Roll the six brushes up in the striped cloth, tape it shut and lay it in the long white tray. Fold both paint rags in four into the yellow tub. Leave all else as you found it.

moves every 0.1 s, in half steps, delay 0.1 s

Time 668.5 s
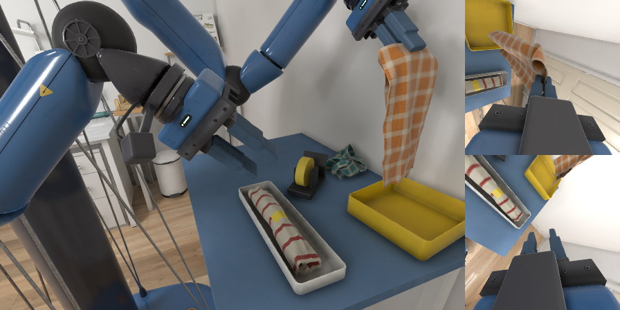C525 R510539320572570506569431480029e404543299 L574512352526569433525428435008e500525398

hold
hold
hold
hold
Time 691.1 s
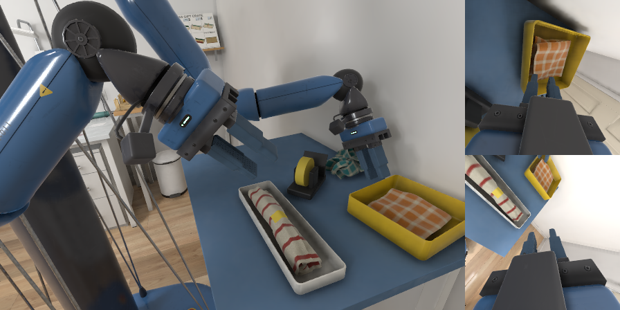C525 R510539320572570506569431480029e404543299 L581580370523586454537449423021e488532401

L489470515500498498500
L486470513498498498500
L486468513498498498500
L488470513
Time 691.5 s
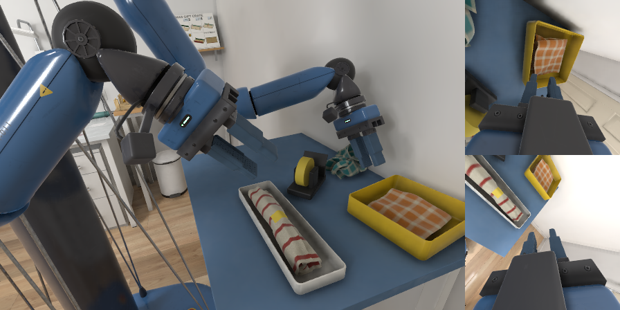C525 R510539320572570506569431480029e404543299 L578573373525585454538447424024e485534402

L493480507
hold
L500500500
hold
L500500502502500500500
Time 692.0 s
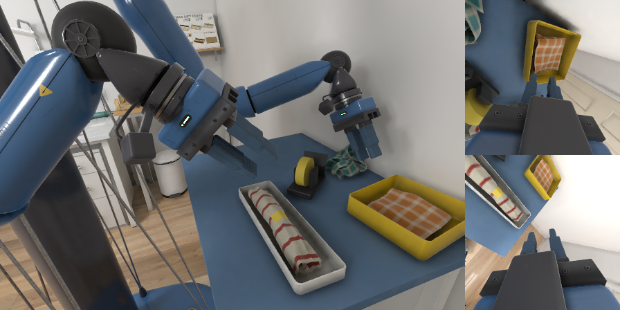C525 R510539320572570506569431480029e404543299 L577570374525585454538447424024e484535403

L501502504510506500500
L501502506521512502500
L500504510527514503500
L502506512527514503500
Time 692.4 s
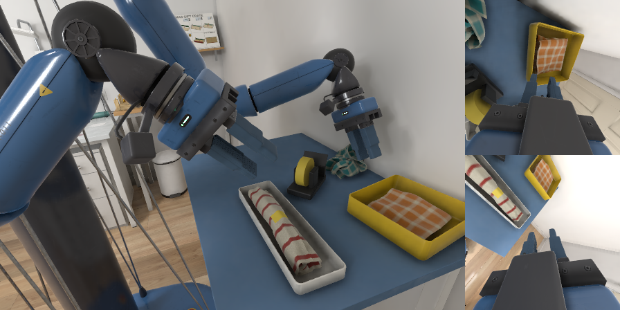C525 R510539320572570506569431480029e404543299 L577570375523589459534454418024e486534402

L502508512527514503500
L503510514527514503500
L505508515527514503500
L503508516527514503500
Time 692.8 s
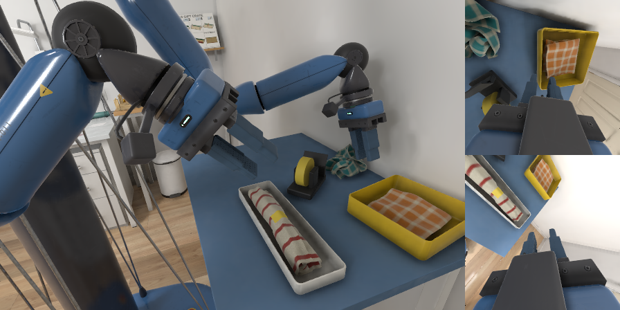C525 R510539320572570506569431480029e404543299 L578572378517596477525473407024e490531399

L505510515525514503500
L506512517525514503500
L506512517527514503500
L508512519527514503500
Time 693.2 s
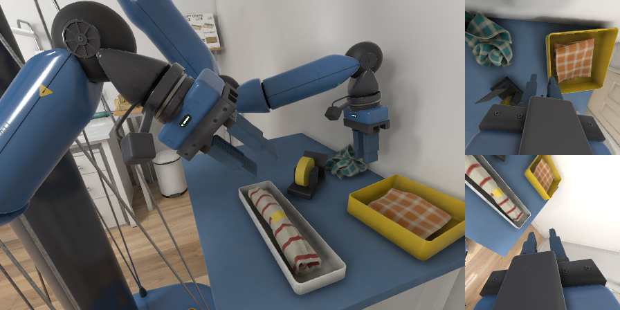C525 R510539320572570506569431480029e404543299 L579575382513599495515493401024e493529396

L508512519527514503500
L506512519527514501497
L508510519527514501500
L508512519525514503497
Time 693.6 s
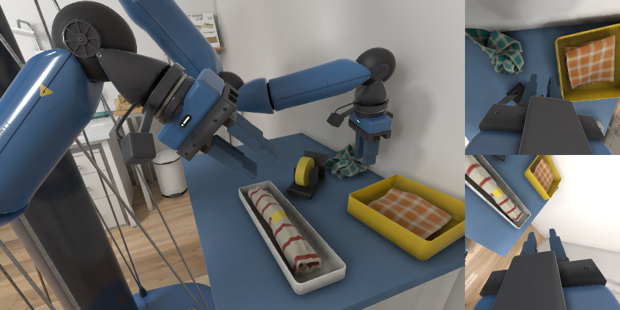C525 R510539320572570506569431480029e404543299 L581578386512598514504514401024e495527393

L508512521525514503500
L508514521523512501500
L510514520521512502500
L511516522521512502500
